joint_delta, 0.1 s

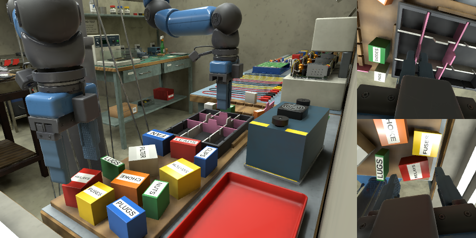R joints 26 -6 99 0 -93 -40, 366 -355 82, 0 0 -100, 24 -97 0, 64. L joints -22 6 86 0 -91 21, 443 71 79, 0 0 -100, -1 -100 0, 10. Torso joints 845. Base. Camera 699 -567 281, -51 79 -34, 85 53 -3

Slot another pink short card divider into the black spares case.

R499500501500500501500 L531468566500465589512 B500500500
